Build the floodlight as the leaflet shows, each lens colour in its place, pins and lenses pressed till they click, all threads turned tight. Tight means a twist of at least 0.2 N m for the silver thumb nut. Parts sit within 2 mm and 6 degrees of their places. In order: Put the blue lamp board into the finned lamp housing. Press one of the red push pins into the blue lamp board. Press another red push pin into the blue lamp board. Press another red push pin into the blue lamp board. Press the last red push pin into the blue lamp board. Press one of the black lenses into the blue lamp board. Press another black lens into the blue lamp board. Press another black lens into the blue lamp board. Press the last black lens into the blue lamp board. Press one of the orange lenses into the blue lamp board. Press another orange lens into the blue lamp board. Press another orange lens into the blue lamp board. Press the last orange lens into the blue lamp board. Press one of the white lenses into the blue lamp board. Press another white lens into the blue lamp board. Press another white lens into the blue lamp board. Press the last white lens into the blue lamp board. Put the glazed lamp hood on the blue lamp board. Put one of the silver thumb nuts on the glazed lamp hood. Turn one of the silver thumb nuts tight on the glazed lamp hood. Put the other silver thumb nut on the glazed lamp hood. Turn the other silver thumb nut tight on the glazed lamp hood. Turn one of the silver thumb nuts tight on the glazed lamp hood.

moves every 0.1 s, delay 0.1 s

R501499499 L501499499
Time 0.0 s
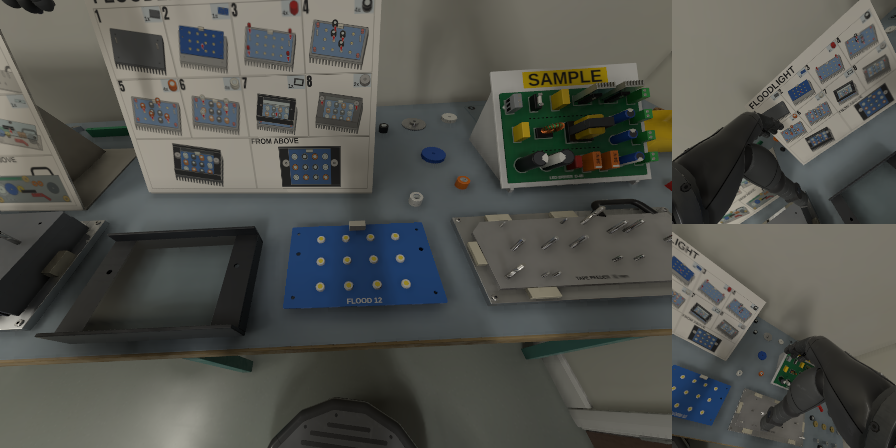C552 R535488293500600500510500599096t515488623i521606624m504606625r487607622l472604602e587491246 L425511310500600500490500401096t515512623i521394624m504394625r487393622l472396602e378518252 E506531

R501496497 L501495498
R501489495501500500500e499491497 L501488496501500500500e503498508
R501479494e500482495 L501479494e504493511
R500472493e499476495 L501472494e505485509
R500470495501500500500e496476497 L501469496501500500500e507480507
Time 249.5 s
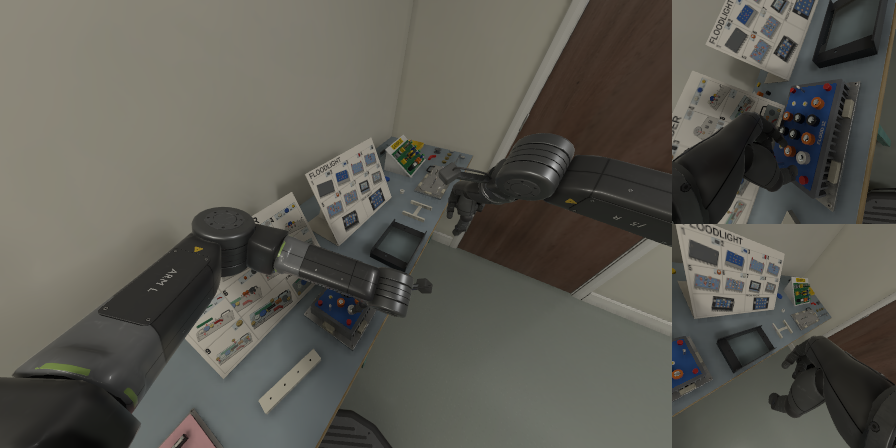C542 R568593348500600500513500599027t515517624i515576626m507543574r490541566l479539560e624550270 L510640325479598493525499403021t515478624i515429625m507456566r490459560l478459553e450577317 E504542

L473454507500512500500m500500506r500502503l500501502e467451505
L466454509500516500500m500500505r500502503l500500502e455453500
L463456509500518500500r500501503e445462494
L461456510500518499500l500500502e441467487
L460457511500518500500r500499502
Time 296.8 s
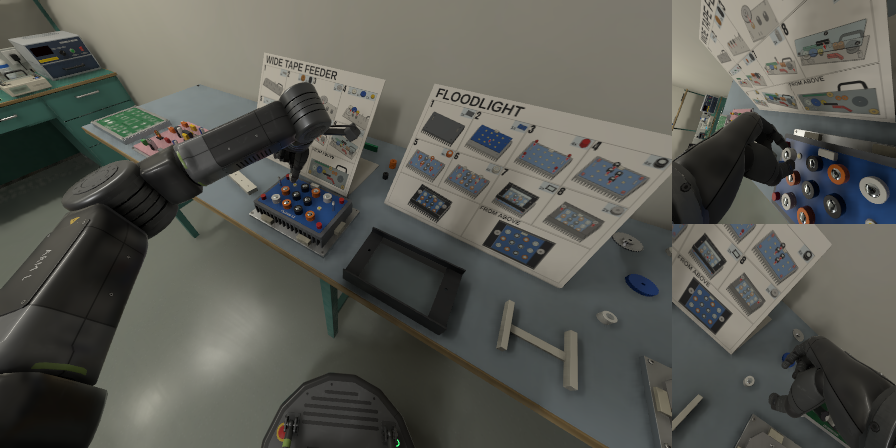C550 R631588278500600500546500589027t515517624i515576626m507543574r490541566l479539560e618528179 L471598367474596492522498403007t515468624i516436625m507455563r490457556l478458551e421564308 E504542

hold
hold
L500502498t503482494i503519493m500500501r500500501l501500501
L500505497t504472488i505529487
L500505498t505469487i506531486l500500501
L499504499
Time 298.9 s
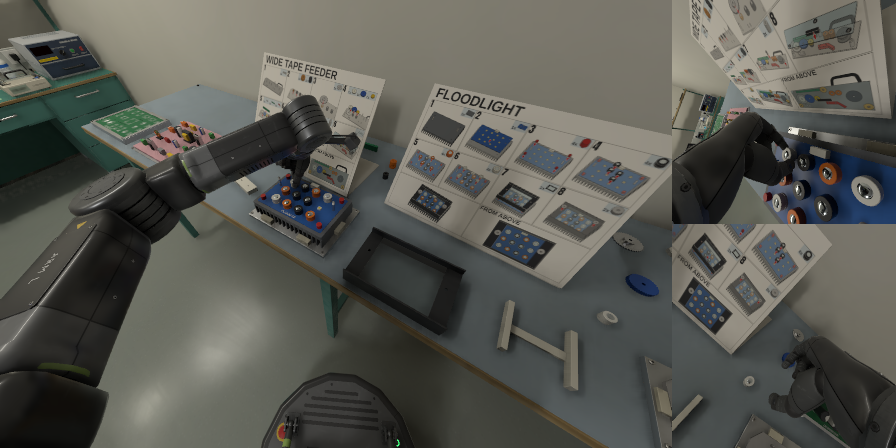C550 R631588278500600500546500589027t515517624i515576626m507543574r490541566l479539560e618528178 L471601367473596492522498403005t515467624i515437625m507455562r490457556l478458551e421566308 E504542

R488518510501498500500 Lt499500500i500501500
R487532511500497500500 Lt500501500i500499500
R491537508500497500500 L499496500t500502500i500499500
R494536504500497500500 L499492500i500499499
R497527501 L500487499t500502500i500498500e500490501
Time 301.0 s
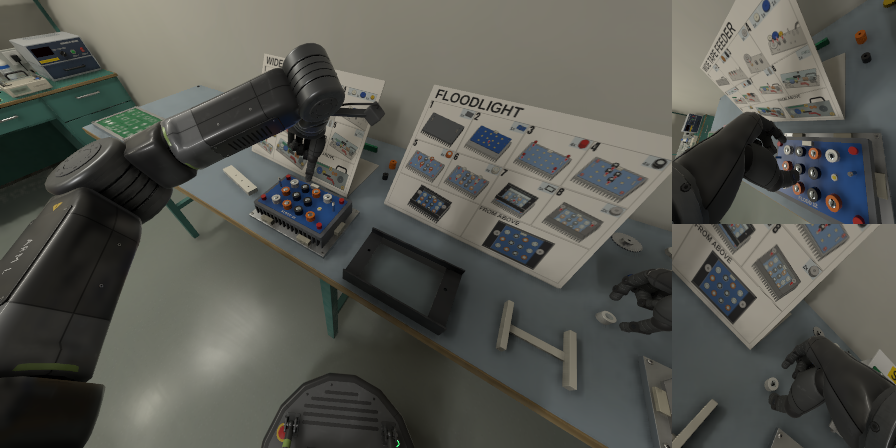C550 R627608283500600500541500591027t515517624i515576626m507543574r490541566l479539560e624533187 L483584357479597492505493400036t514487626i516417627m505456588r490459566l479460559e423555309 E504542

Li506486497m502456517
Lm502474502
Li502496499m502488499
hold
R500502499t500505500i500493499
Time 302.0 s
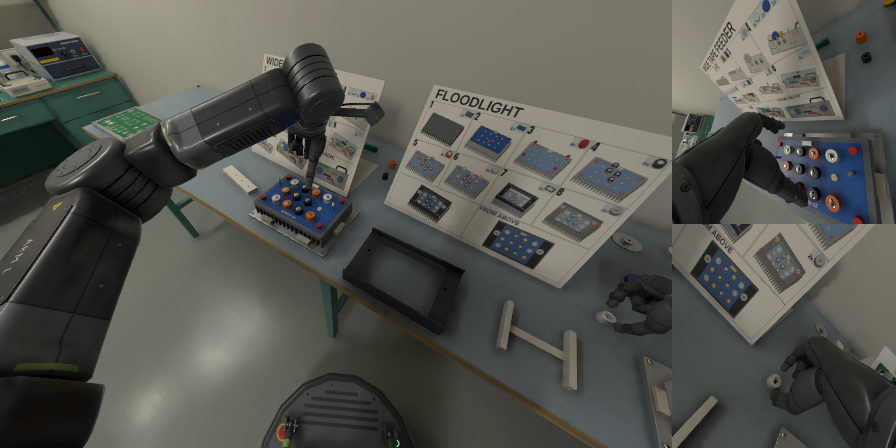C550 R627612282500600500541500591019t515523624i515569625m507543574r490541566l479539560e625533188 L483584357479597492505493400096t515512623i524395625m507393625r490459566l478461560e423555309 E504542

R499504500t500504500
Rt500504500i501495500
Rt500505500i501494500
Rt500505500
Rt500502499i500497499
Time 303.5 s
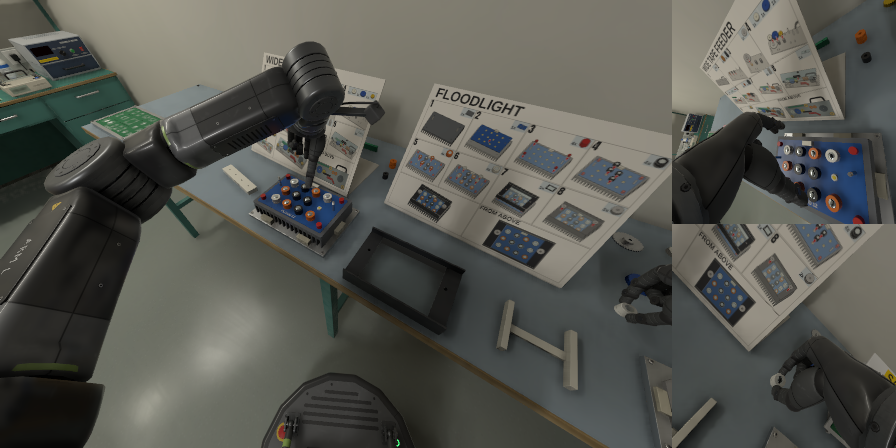C550 R626603283500600500539500592008t515529624i515560626m507544567r491540559l479540554e623531186 L483584357479597492506493400096t515512623i524395625m507393625r490459566l478461560e423555309 E504542

R464466521500494500500m500500497r499501498l500501498
R459473524500494500500
R456478526500495501500
R457482526500495501500m500501498r500501499l500501499
R458485525500495500500
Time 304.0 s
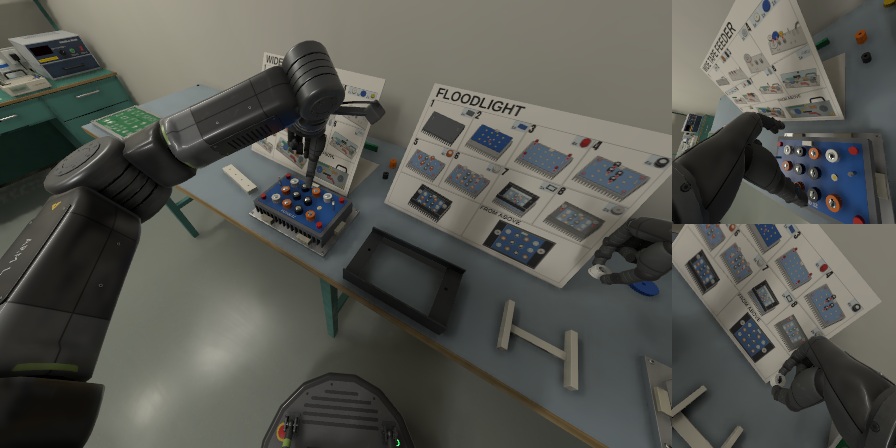C550 R607588295500600500529500596008t515529624i515560626m507544564r490541557l479541552e629535196 L483584357479597492505493400096t515512623i524395625m507393625r490459566l478461560e423555309 E504542

R463488521501496500500
R471490516501497500500r500501499
R480493510
R490496504
hold
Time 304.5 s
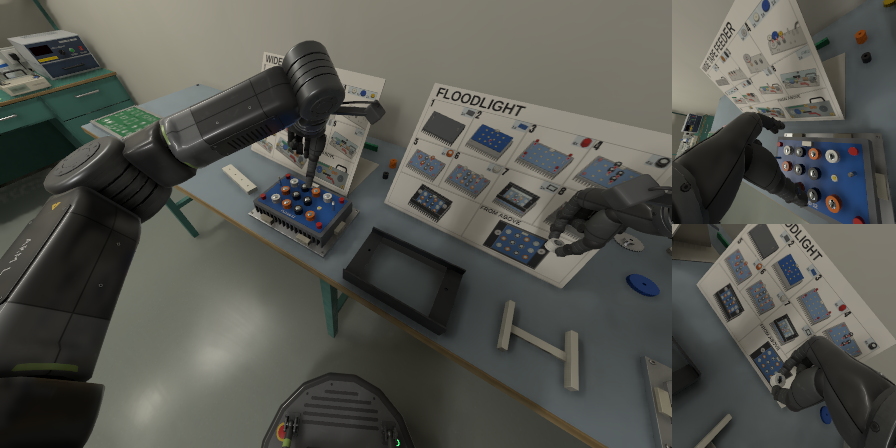C550 R592583303500600500524500597009t515529624i515560626m507545562r490543556l478542551e636556220 L483584357479597492505493400096t515512623i524395625m507393625r490459566l478461560e423555308 E504542

hold
hold
hold
hold
R488499504500498500500e499516518 L494499504499504499500t500495501i500506501m500506500
R476500509500497500500e494530541 L489499509497508497500t500489501i500512501m500511500
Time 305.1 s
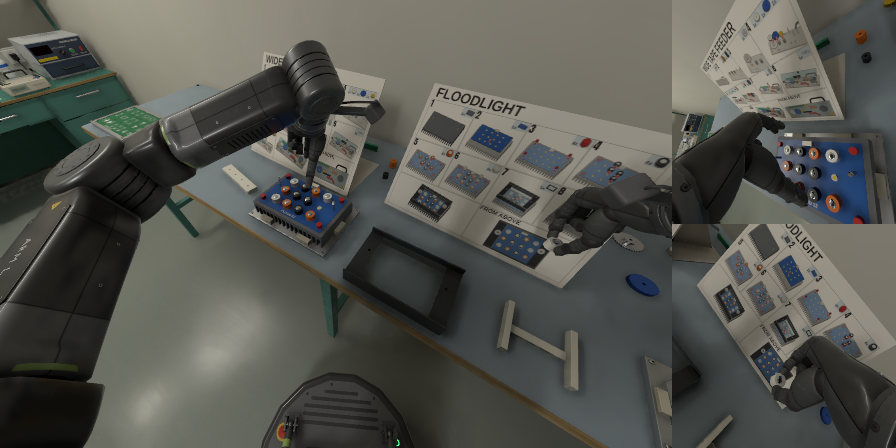C550 R592583304500600500524500597009t515529624i515560626m507545562r490543556l478542551e636558222 L483584357479597492506493400096t515512623i524395625m507393625r490459566l478461560e423555309 E504542

R462500514500496499500e488538560 L483499515496512496500t500487501i500511500m500512500
R455500517500495499500e480534567 L481499518495514495500t500487500m500512500
R451500518500495499500e476522565 L480498518495515495500t500488500i500506499m500512500
R450501518500495500500e476505557 L481499516495514495500t500487500i500511500m500512500
R449500518500495500500e477490551 L484498514496512496500t500487500i500512500m500512500
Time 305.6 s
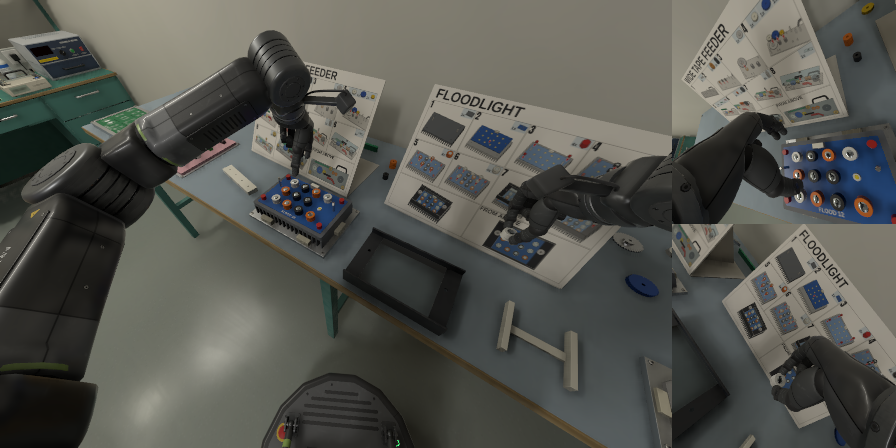C550 R574584311500600500517500599009t515529624i515560626m507545562r490543556l478542551e629573249 L477584364483598488484486402070t515495624i523409625m506411625r490459566l478461560e416556306 E504542

R448500518500494499500e476482547 L489499510497509497500t500489500i500512500m500512500
R449500518500494499500e473482544 L494498505499505499500t500490500i500512500m500512500
R449501519500494500500e470483541 Lt500491500i500511500m500507500
R449501519500495500500e466489540 L499499499500500500500t500498500i500505500m500506500
R449501518501495500500e465488536 Lt500497500i500503500
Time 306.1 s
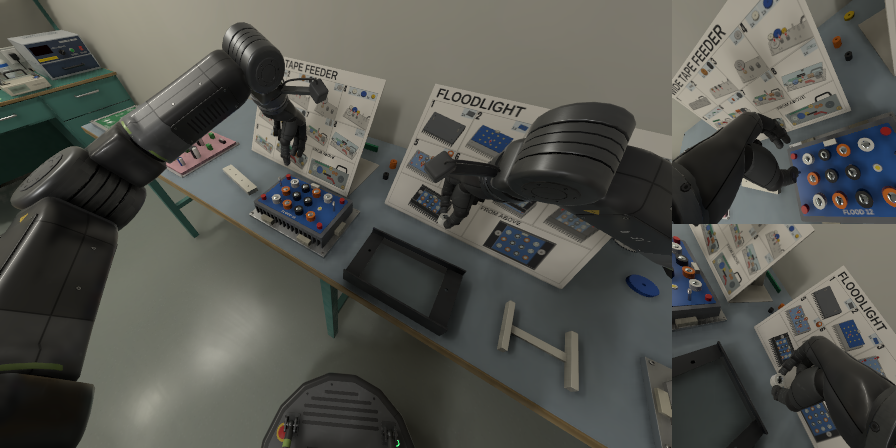C550 R549585321502600500507500600009t515529624i515560626m507545562r490543556l478542551e616566274 L472584369485598486471482406034t515478624i523429626m506429626r490459566l478461560e414557305 E504542

R448501518501494500500e464486533 Li500502499m500502499
R450500518500494500500 Lt500493499i500505499m500503499r500500498l501499498
R450500518500495500500 Lt500499500i500501500m500501500r500501500l501500500
R450501519501495500500 Lt500496499i500501500m500502500r500500499l501500500
R450501519501495500500 Lt500502500i500498500m500499500r500500501l500500501
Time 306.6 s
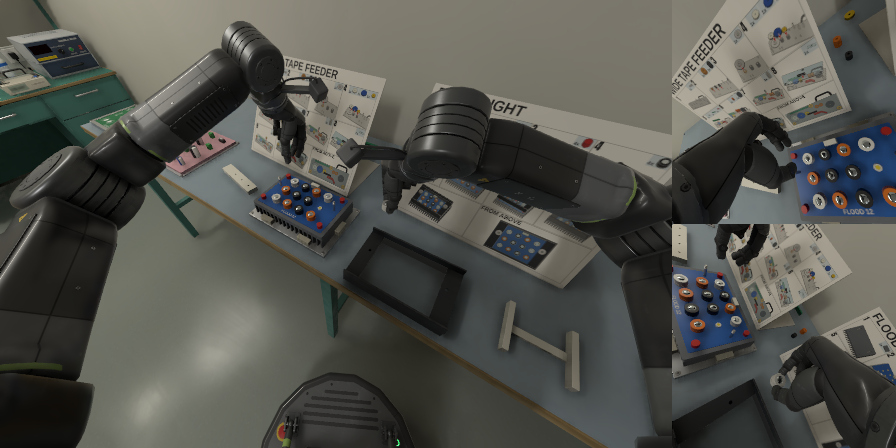C550 R523586331503600499497501600009t515529624i515560626m507545562r490543556l478542551e597560291 L472583369485598486471482406024t515472624i523434625m506433625r490460565l479461559e414556305 E504542

R449501518500494500500 Li500499500m500499500
R450500518501494500500
R452503518501494501500
R459513515501494501500
R469524512501494500500
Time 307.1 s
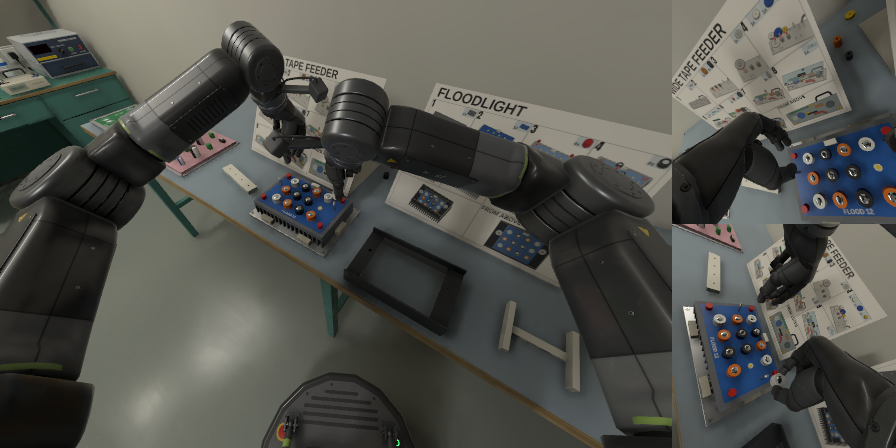C550 R497587341503600500487500599009t515529624i515560626m507545562r490543556l478542551e574558300 L472583369485598486471482406027t515474624i523432625m506432625r490460566l479461560e414556305 E504542

R484527506500495500500
R495524502500497500500e497518499
R501514499
hold
hold
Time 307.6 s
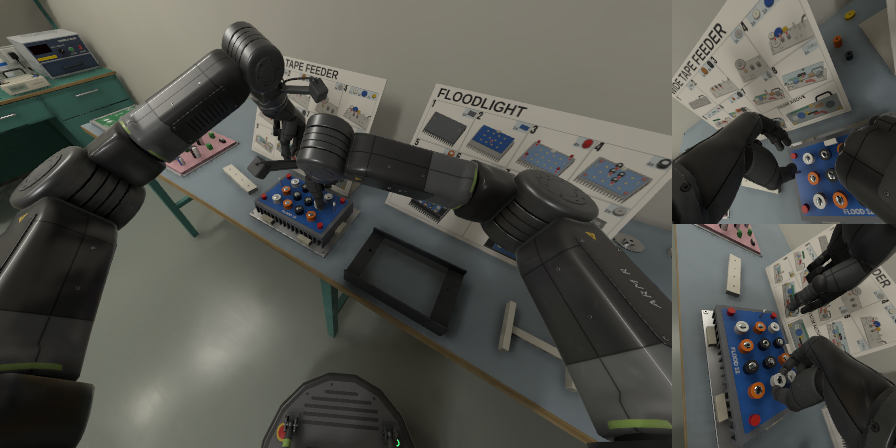C550 R489599344504600500480501598009t515529624i515560626m507545562r490543556l478542551e568564301 L472584369485598486471482406027t515474624i523432625m506432625r490460566l479461560e414556305 E504542

hold
hold
hold
R502499498 L502498498
hold
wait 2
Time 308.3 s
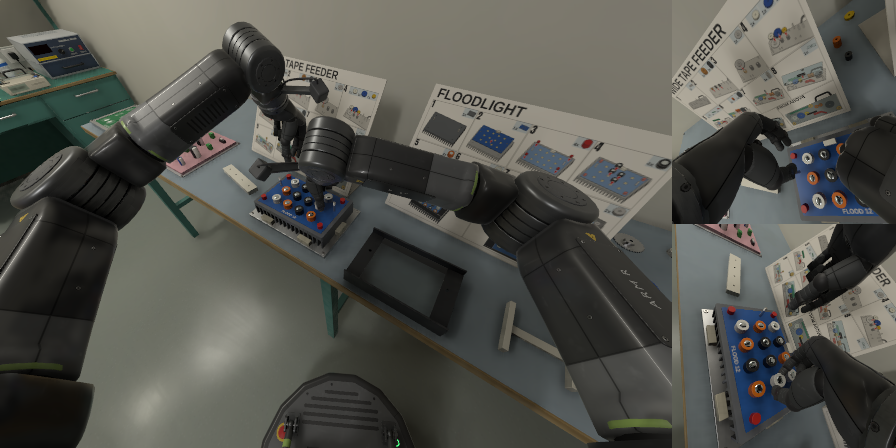C550 R489599344504600500481500598009t515529624i515560626m507545562r490543556l478542551e568565301 L472584368485598486471482406027t515474624i523432625m506432625r490460566l479461560e414556305 E504542

R501502499
R502504500
R502505500
R502503500
R501502499
hold
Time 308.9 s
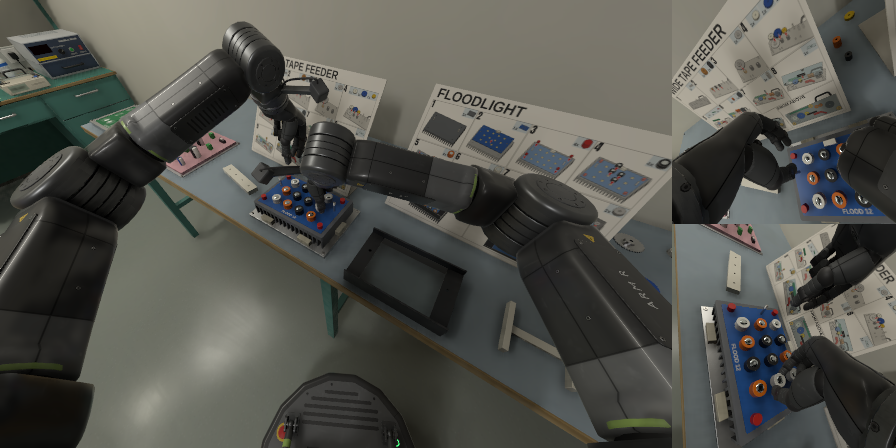C550 R489601345504600500481500598009t515529624i515560626m507545562r490543556l478542551e569566301 L472584368485598486471482406027t515474624i523432625m506432625r490460566l479461560e414556305 E504542

hold
R500501499t502520494i503481493m500500501r500500501l500500501
Rt504530488i506471486
R500503498t504533486i506469484
R500505498t504534486i506469484r500501499
R501508499l500500499
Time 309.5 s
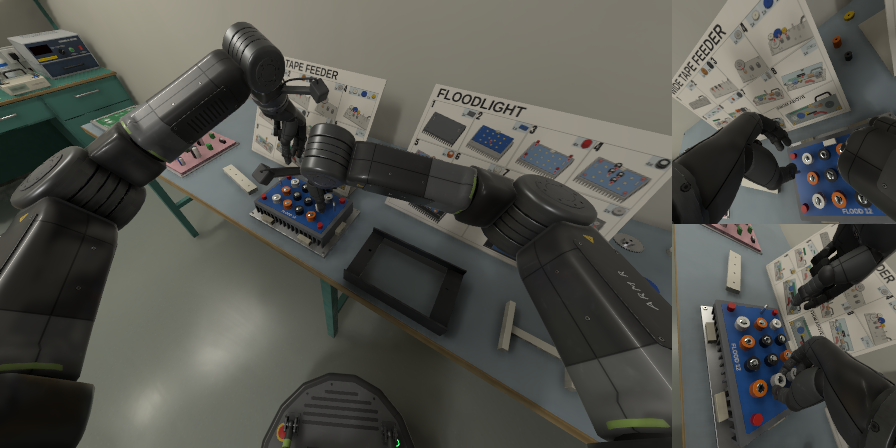C550 R489601345504600501481500598007t515530624i516560625m507545563r490543557l478542552e569566301 L472584369485598486471482406027t515474624i523432625m506432625r490460566l479461560e414556305 E504542

R501511499t505533486
R501511499i506469484
hold
R501506499
R501503499
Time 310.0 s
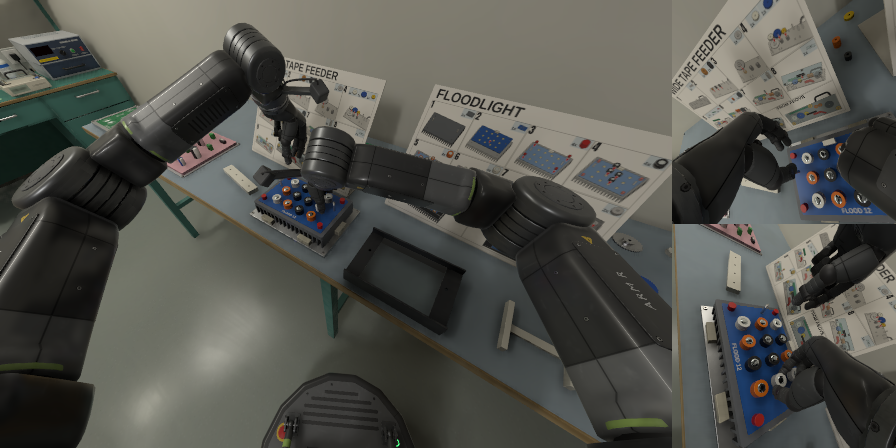C550 R489602345503600501481499598007t514530624i516559625m507545563r490543556l478542551e569566301 L472584369485598486471482406027t515474624i523432625m506432625r490460566l479461560e414557306 E504542

R501499499
R501496498500500500500
R501496498
hold
hold
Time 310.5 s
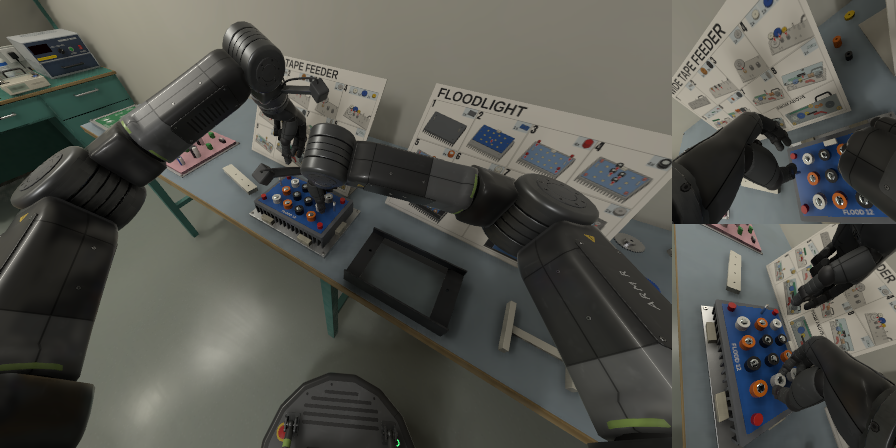C550 R489601344504600500480500598007t515530624i516559625m507545563r490543556l478542551e569565300 L472584368485598486471482406027t515474624i523432625m506432625r490460566l479461560e414556305 E504542

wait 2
Rt502518495i503483494
R500498499t500501500i500499500
R500497499t500499500i500501500
R501495499t500499500i500501500
R501491499t501499499i500501499
R502488499t501498499i500502499
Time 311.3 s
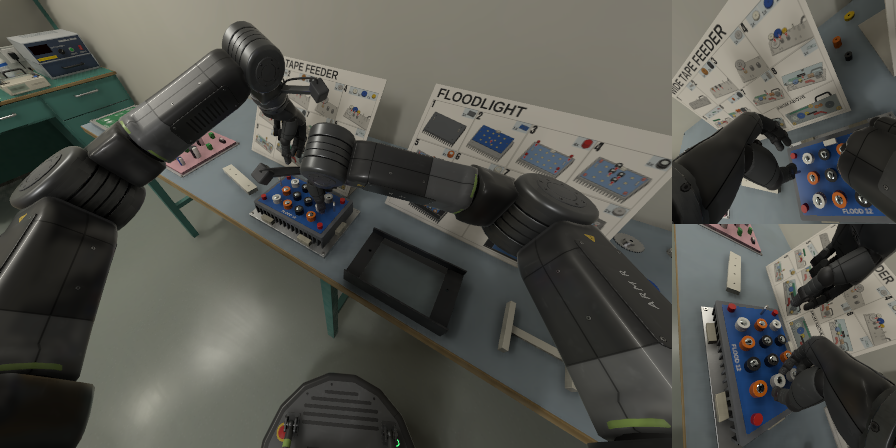C550 R489600344503600501480500598011t514528625i515562626m507545563r490543556l478542551e569565301 L472583368485598486471482406027t515474624i523432625m506432625r490460566l479461560e414556305 E504542

R509486496500502500500t500493500i499509500m500498503r500498503l501499503
R520485493500505500500t500494500m500498504r500499503
R534487490500508500500m499499508r500498507l501498506
R545489487500510500500t500499500r500499504
R552492485500511500500m500500503l500500503e540503488
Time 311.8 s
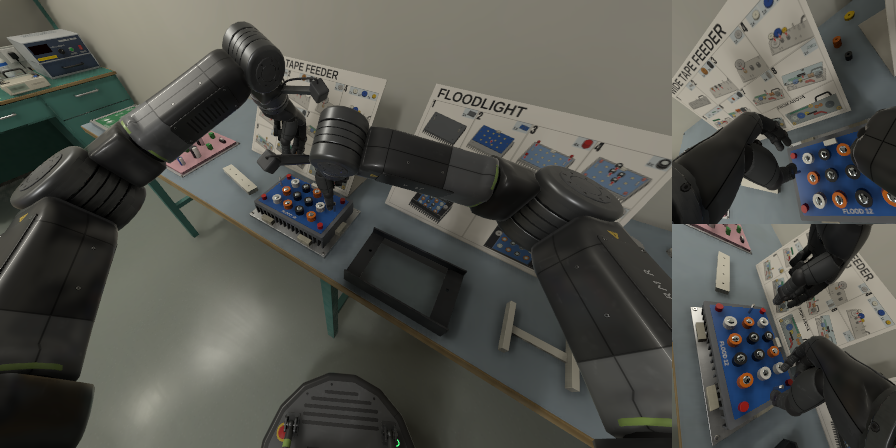C550 R496594342503600501486500599020t515522624i515570625m507543568r490542560l478540554e574562300 L472584368485598486471482406027t515474624i523432625m506432625r490460566l479461560e414556305 E504542

R554493484500511500500m500500502r500500502l500500502
R554495483499511500500m500500502
R554495483499510500500r500500502l500500502 L502499497
R554496483499510500500m500501502r500500502 L510500491500501500500
R553496483500510500500l501500501 L521502484499502499500
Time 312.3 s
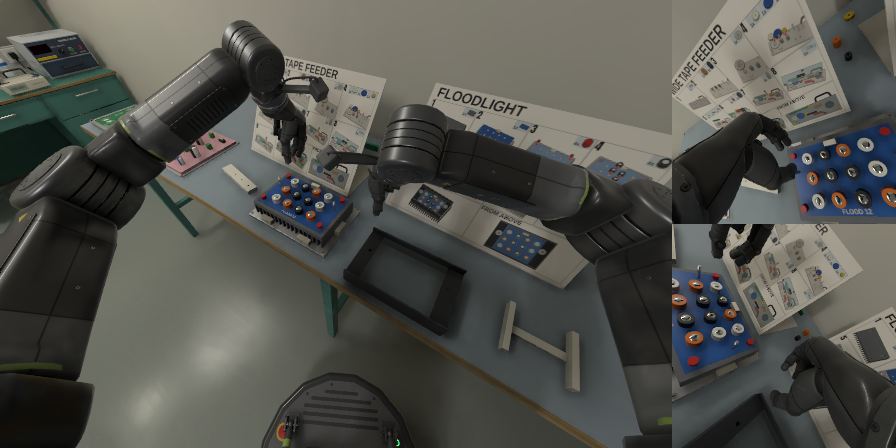C550 R523591334503600500505500600020t515522624i515571626m506543573r490541564l478539559e595562291 L472583368485598486471482406027t515474624i523432625m506432625r490460566l479461560e414556305 E504542

R553496483500510500500r500499501 L533503476499504499500
R552495481499510500500r500499501 L540504471499504499500
R552495479499511500500 L545505467498504499500e520501506
R551495478500511500500 L546506466498504499500
R551496478500510500500 L547506466498505499500
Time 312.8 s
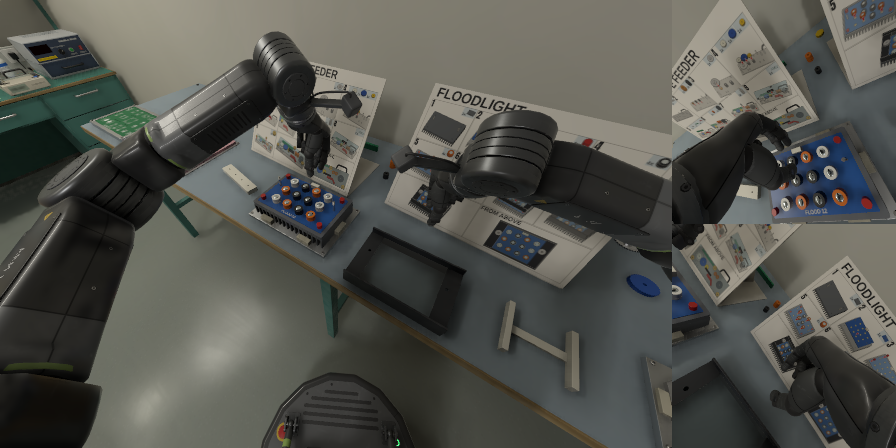C550 R550589325502600499523500597021t515522624i515571626m506544574r490540566l479539560e615561275 L489586356486598485465481408027t515474624i523432625m506432625r490460566l479461560e420558307 E504542

R550496477500510499500 L546506466498505499500
R549495475499510499500 L545505467497505499500
R547495474500511500500 L545505467498505499500
R547495472500511500500 L545506466498505499500e534501503
R546495471500510500500 L545507466498504499500e535501502
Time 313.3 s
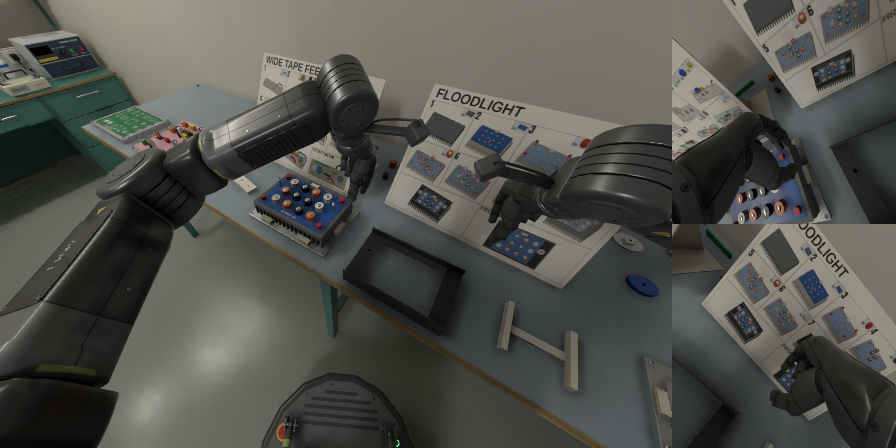C550 R575588314502600499541500591021t515522624i515571626m506544574r490540566l479539560e630560252 L513589340486597482457478412027t515474624i523432625m506432625r490460566l479461560e435560310 E504542

R545495470499510500500 L544508467498504499500e536503500
R545496469499510500500 L544511467498505499500e537506498
R545495469500510500500 L541515469498505499500e535505497
R545495468500510499500 L537519472497505498500e528498497
R544495468500510499500 L524521481498504498500e516493498
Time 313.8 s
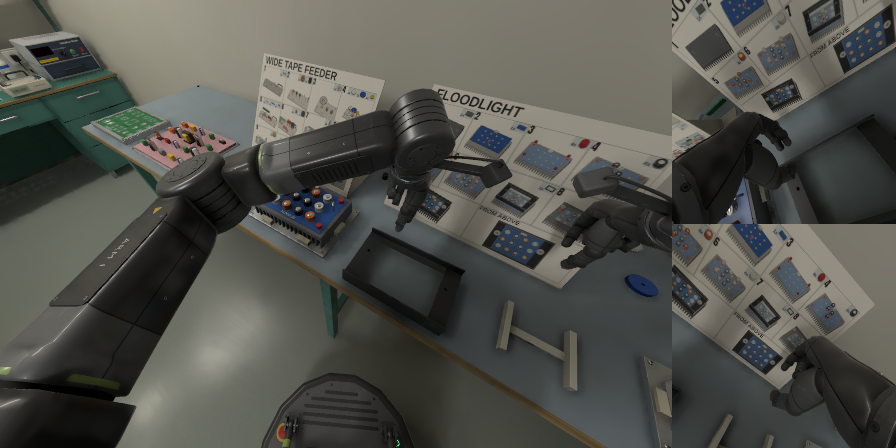C550 R599586299501600499557500582021t515522624i515571626m506544574r490540566l479539560e636556221 L535595323485597480450475417027t515474624i523432625m506432625r490460566l479461560e453562310 E504542

R543494469500510500500 L511520491499503499500e506493499
R542495469500510500500 L503514497e502497500
R539495471500509500500 L500505499
R532496477500508500500
R524497483500506500500
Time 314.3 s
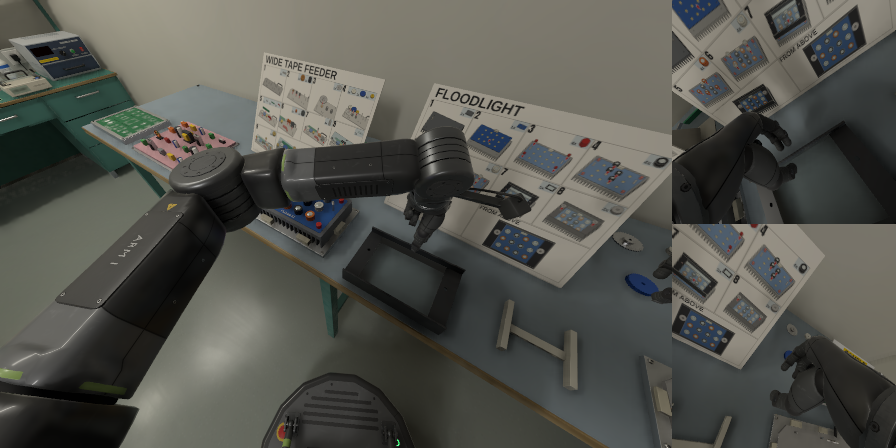C550 R621584283501600499570500571021t515522624i515571626m506544574r490540566l479539560e631551193 L542603318485597479446474420027t515474624i523433625m506432625r490460566l479461560e457559310 E504542

R513498491
R504499496500501499500
R499499500
hold
hold
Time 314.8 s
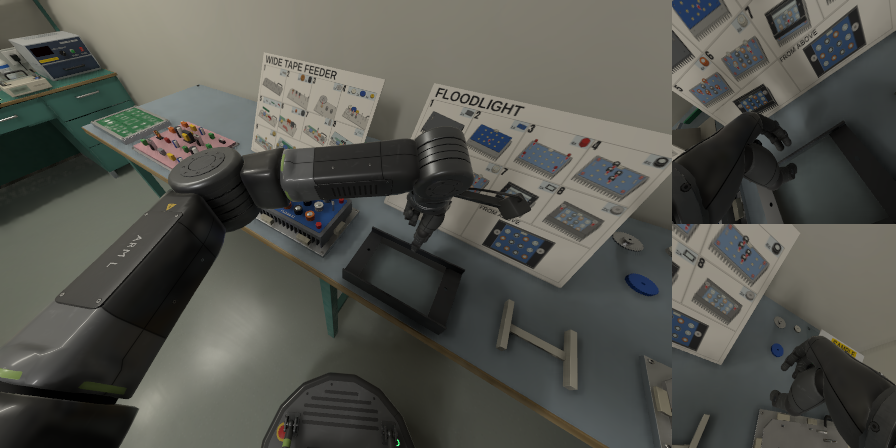C550 R628583278501600499574500567021t515522624i515571626m506544574r490540566l479539560e628550187 L542603318485597479446474420027t515474624i523433625m506432625r490460566l479461560e456559310 E504542

hold
hold
R497499500 L498499500
hold
hold
R499498500
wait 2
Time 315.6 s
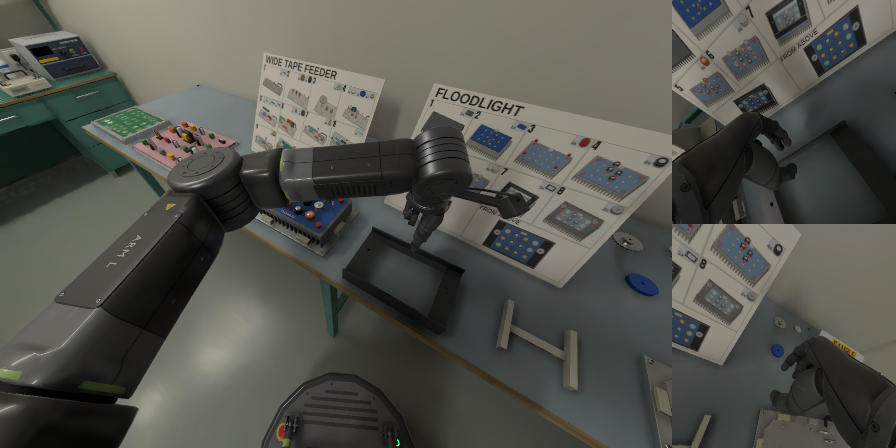C550 R627583279501600499574500567021t515522624i515571626m506544574r490540566l479539560e628550187 L542603318485597479446474420027t515474624i523433625m506432625r490460566l479461560e456559310 E504542

Ri500502500m500500501 L499499500
Rt500494502i501509502m499501507
Rt500482502i503520502m498509530
Rt500472500i506527499m498536547
Rt500473497i507523497m500558541
Ri506515497m502552520
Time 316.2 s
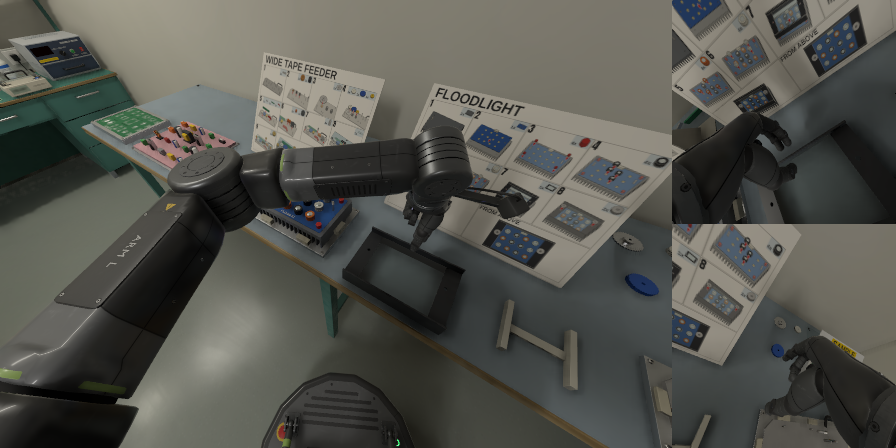C550 R627583279501600499574500567065t515500626i519596627m504563615r490540566l479539560e628550187 L542603318485597479446474420027t515474624i523433625m506432625r490460566l479461560e456559310 E504542

Rm502527502
Rm501511499
hold
R502499496500501500500t500504501i500495501m500493500 L499501499t500496500i500504500m500504500
R510500487500503500500t500510501i500489501m500487500 L499507499e500499500
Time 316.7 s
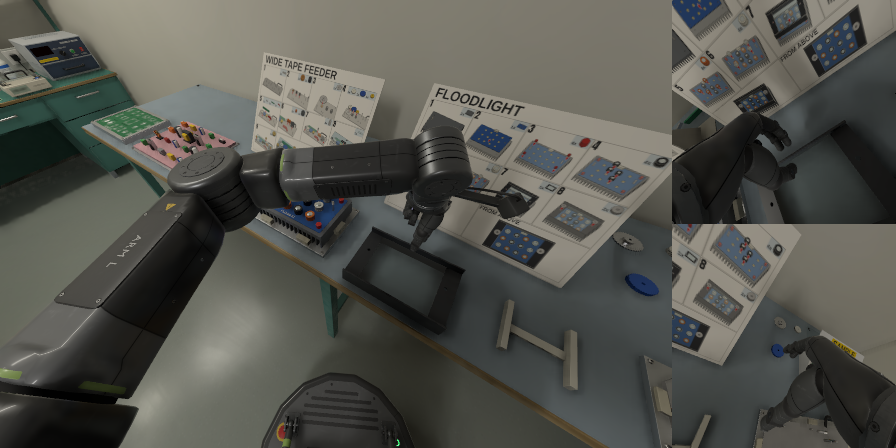C550 R628583279501600499574500567096t515488623i524605625m506606625r490540566l479539560e628550187 L542603318485597479446474420027t515474624i523433625m506432625r490460566l479461560e456559310 E504542

R519501477500505500500t500512501i500489500m500487500 L499511499i500504500m500504500e500498500
R526501468500507500500t500513500i500493499m500488500 L499511499t500497500i500504500m500504500e500497500
R531502462500509500500t500512500i500492499m500488500 L499509499t500497500i500504500m500504500e500499500
R534502459501510500500t500512500i500488500m500488500 L499508500i500504500m500505500
R534502459501510500500t500512500i500488500m500495500e475504468 L499504500t500497500i500504500m500505500
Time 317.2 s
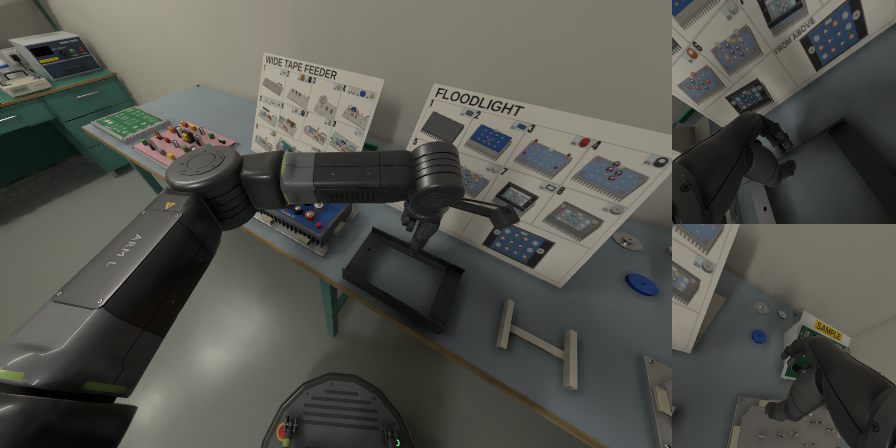C550 R640585264501600499581500558065t515506624i523589625m506584625r490540566l479539560e621550174 L542608318485597479446474420014t516468624i524439625m506439625r490460566l479461560e456559310 E504542

R534502459500509500500t500504500i500495500m500495500e477505473 Lt499497500i500504500m500505500
R534503459500509500500t500503500i500495500e479504478 Lt499497500i500504500m500505500
R535503459500510499500t501500500i500499500m500499500e480503480 Lt500497500i500505500m500501500
R535502458500510499500t501508500i500495500m500497500r500500499l500500499e483503485 Lt500496500i500505500m500499500
R535502459500510500500t500503500i500499500m500499500r499500500l500499500e486504488
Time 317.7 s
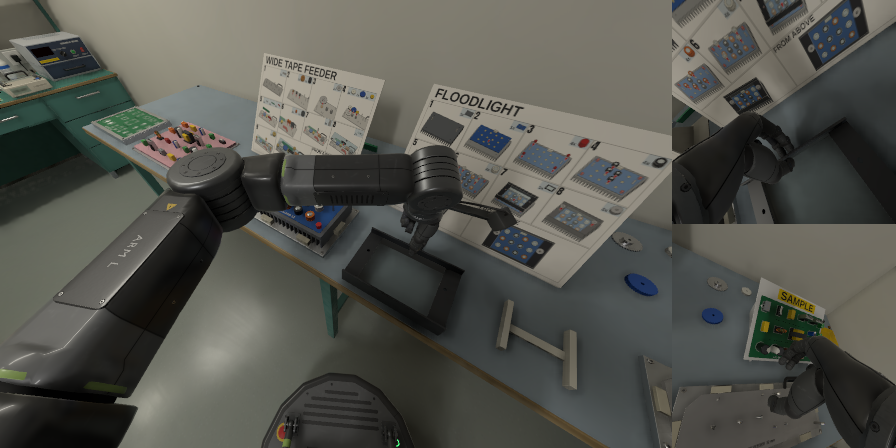C550 R658587243500600499590500544049t515514624i523579625m506578625r490540566l479539560e609552161 L542609318485597479446474420005t515464624i524445626m506444625r490460566l479461560e456559310 E504542

R535502459500510500500t500507499i500496499m500496499r500500499l500500499e489502491 Lt500496500i500499500
R535503459500510499500t499498500i500501500m500501500r500500501l500500501e491503493 Lt501494498i499504498m500504498r500500499
R535502459500510499500e494503495 Lt501487495i498509497m499508497r500500497l500500497
R534503459500509500500e496503497 L499498500t502481492i497513495m499511495l501500497
R534502460499509500500e499502499 L499494500m499508496r500500497
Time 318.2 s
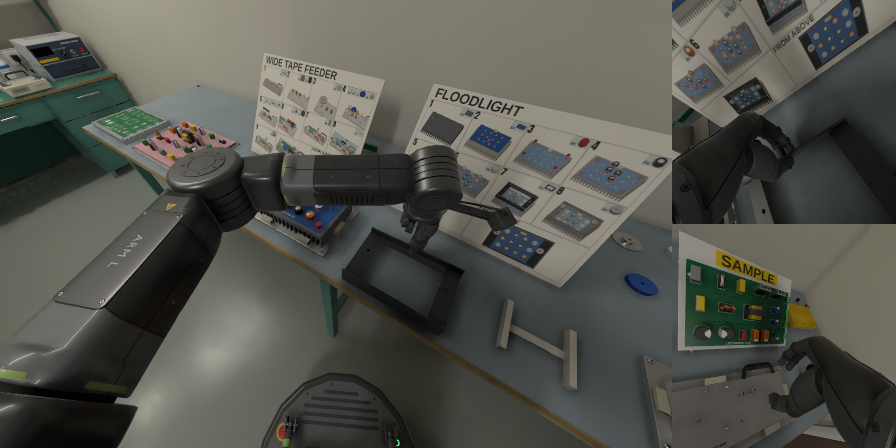C550 R676589222500600500596500528045t515517624i523577625m506577625r490540566l479539560e603554156 L542609318485597479446474420000t515462624i524446626m506446624r490460564l478461558e455559311 E504542

R535502459499510499500e502502501 L499491500t502481492i497512495m499508496r500500497l501499498
R535502460500510499500e504502503 L499488501t502480492l501499498
R534502459500510499500e505502504 L499486501r500500497l500500498
R534502460500509499500e509502507 L499482501r500500497l500500498e502487500
R535502460500510499500e512502510 L499475502499500500500e502476498
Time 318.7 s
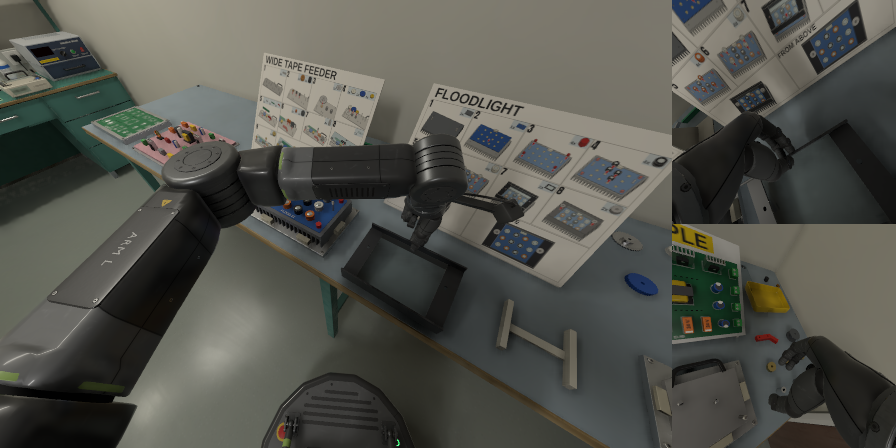C550 R694590201500600500599500511046t515516624i523578625m506578625r490540566l479539560e603554156 L542604318486597479446474420000t515463624i524448625m505447624r490460561l479460555e455557311 E504542

R535504460500510500500e515502512 L494471506498500501500m500507497r500499497l500499498e499473499
R534505460500510500500e517502515 L485467513497500502500e493477499
R534507460499510499500e520503518 L475468522496500503500e485483500
R533510462499511499500 L467472528496500503500i497510496r500499499l500499498e480487500
R531515465499511499500 L463477532496500502500
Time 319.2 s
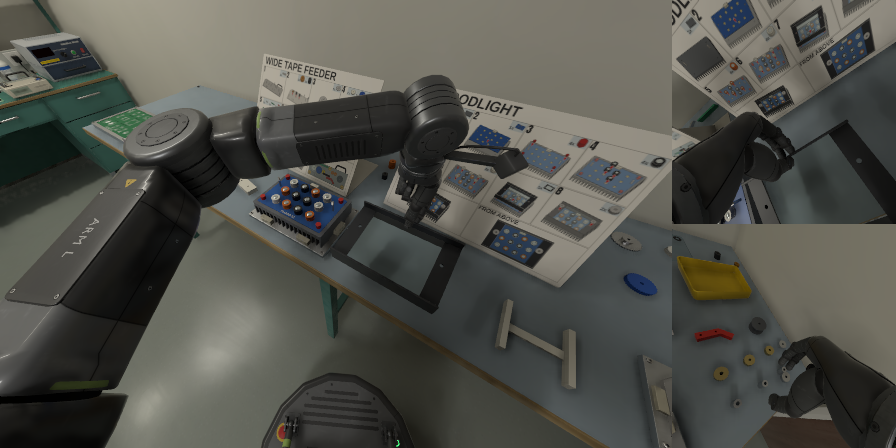C550 R712594180499600500600501494046t515516624i523578625m506578625r490540566l479539560e611555163 L535590324483595475447470421001t515463624i524448625m505447624r490459557l478459552e451547311 E504542

R528522469500512499500 L462481533496500502500
R520526477500510499500 L461485533496500502500r500499499
R511526488499508499500 L461487533497500502500
R503519497499505499500 L461488533497500502500
R499509501 L463489531497500502500
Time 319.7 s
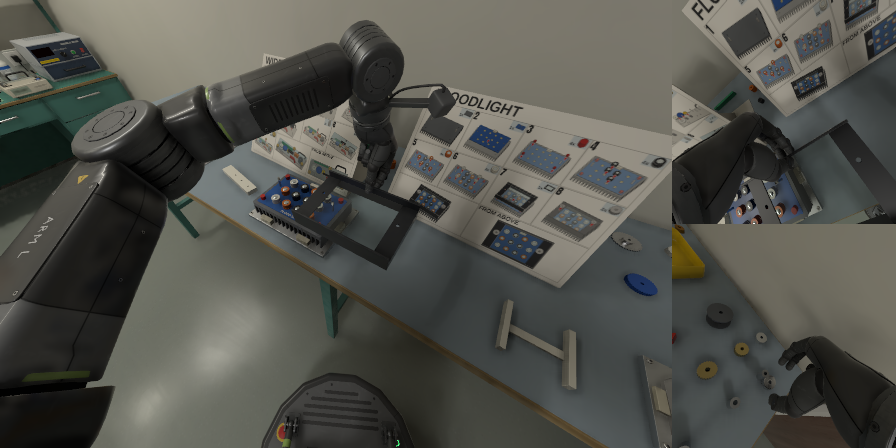C550 R723606167500600500597500477046t515516624i523578625m506578625r490540566l479539560e620559174 L516582341481594470448465422001t515463624i523447625m505447624r490457556l478458551e439544311 E504542

L467491527497500502500
L475493521498500502500
L484495514e499494499
L492497507
hold
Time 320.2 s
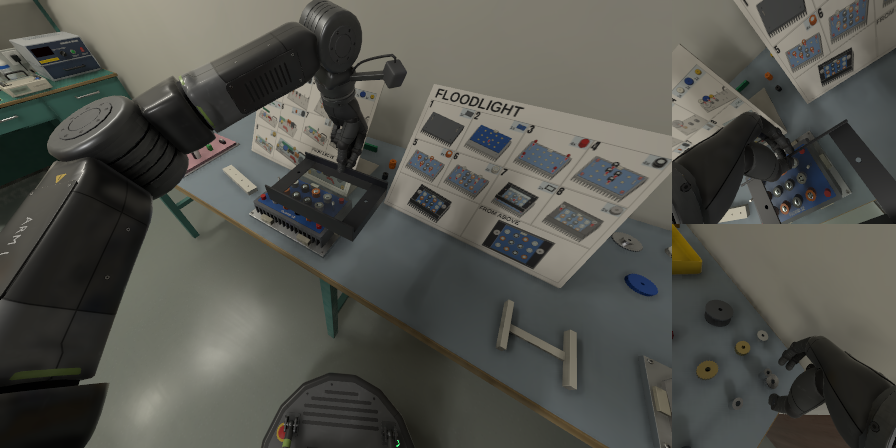C550 R723608167500600500597500476046t515516624i523578625m506578625r490540566l479539560e620560174 L503579352478592468449461424001t515463624i523447625m505447624r490457556l478458551e435543310 E504542

R499498500
hold
R499499500t500502500i500498500m500498500
R499504501t500505500i500495500m500496500
R500509501t500505500m500496500
R500512501t500505500i500495500m500496500
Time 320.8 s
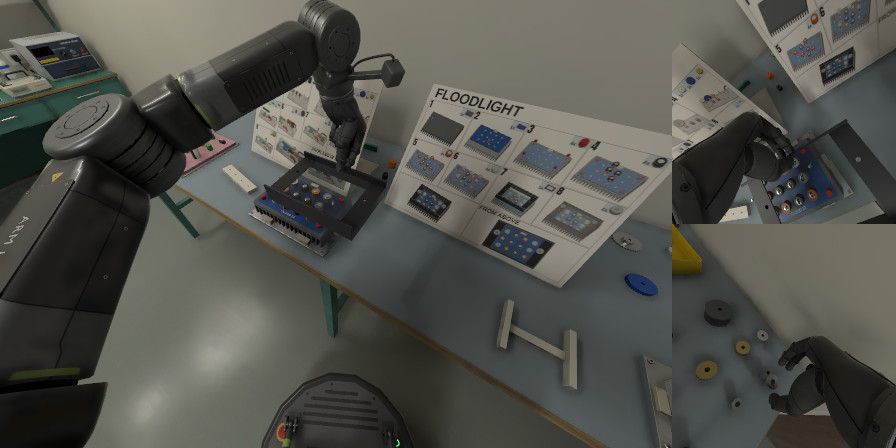C550 R723608167500600500597500476043t515518624i523576625m506576625r490540566l479539560e621561174 L503579352478592468449461423001t515463624i523447625m505447624r490457556l478458551e434543310 E504542

R499512501t500504500i500495500m500496500
R499509500t500504500i500495500m500496500
R498506500t500504500i500495500m500496500 Lt501478491
R498503500t500504500i500495500m500496500
Rt500504500i500495500m500496500
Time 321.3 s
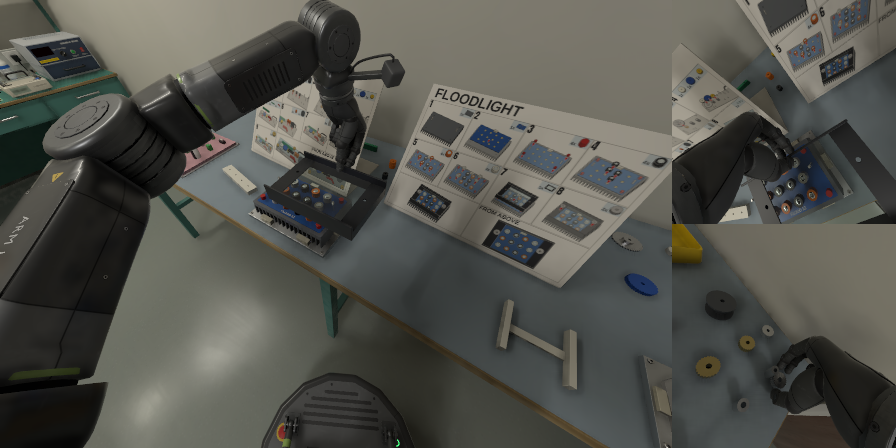C550 R724614168500600500597500476029t515525624i523568625m506569625r490540566l479539560e621563175 L503579352478592468449461423001t514463624i523447625m505447624r490457556l478458551e434543310 E504542

R499498500t500505500i500495500m500496500
Rt500505500i500494500m500496500
Rt500500499i500500499m500496501
Rt500499499m500496500
R499497500t501506499i500496499m500500499r500500499l500500499
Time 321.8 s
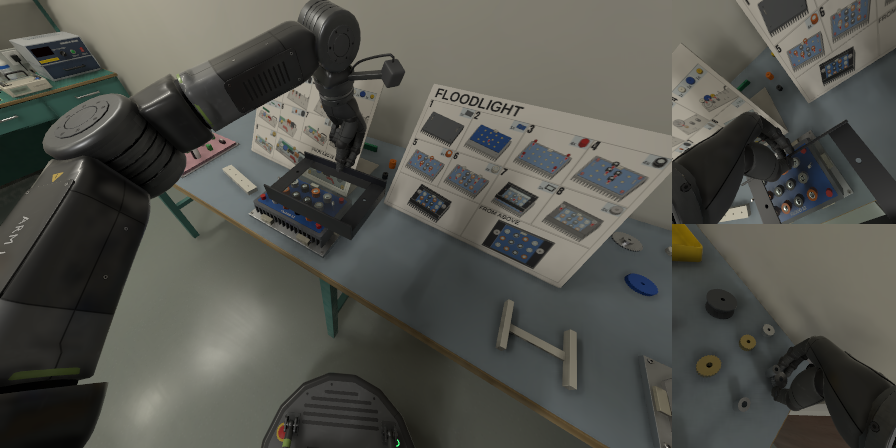C550 R724615168500600500597500476021t515528625i524563626m506564625r490540566l479539560e621563175 L503579352478592468449461423001t514463624i523447625m505446624r490457556l478458551e434543310 E504542

R499495500t501512498i500493499m500499498r500501498l500500498
R499491500t501511498r500500497l501500497
R498487501m500497499r500500497
R497479502500497500500t502509498i498493498r500500497l501500497
R496471503500493500500r500500497
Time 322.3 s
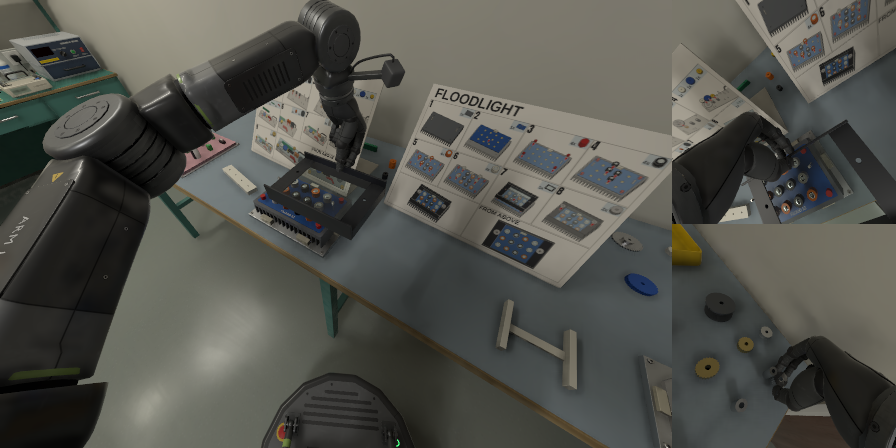C550 R724612167500600500597500476019t514529624i525563626m506564625r490540564l479539557e621562174 L503579352478592468449461423001t514463624i523447625m505446624r490457556l478458551e434543310 E504542

R489465511500488500500r500500497l500500498e492492489
R480464521500484500500t502510498m500497499r500500497l500500498
R472468531501482500500t502511497i499492498m500496499l500500498
R466475538501481500500t502512497i499491498r500501497l500501498
R463483542500482500500t502513497l500501498
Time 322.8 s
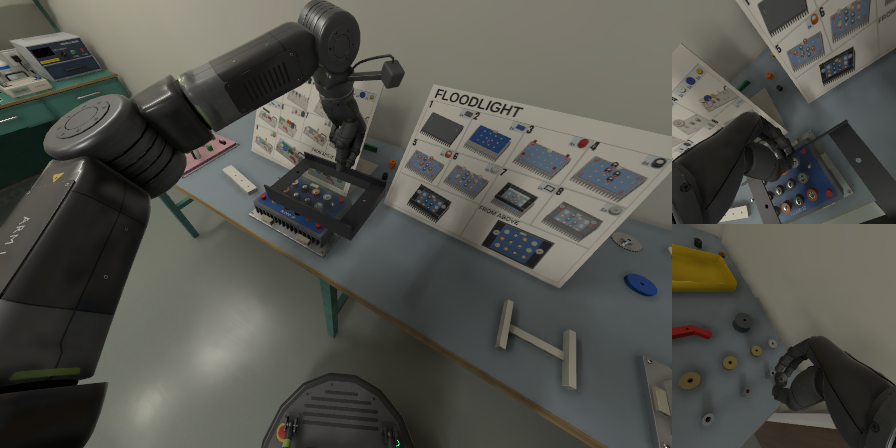C550 R717597176500600500600500497019t514529625i524562626m506563625r491540559l479539554e615557167 L503579352478592468449461423001t514463624i523447625m505446624r490457556l478458551e434543310 E504542

R461488544500483501500i498491497m500496498e482503483
R461491544501484501500t503512497r499501499l500501499
R461493545501484501500
R461494545501484501500
R461495545501484501500r500501499l500501499e492504494
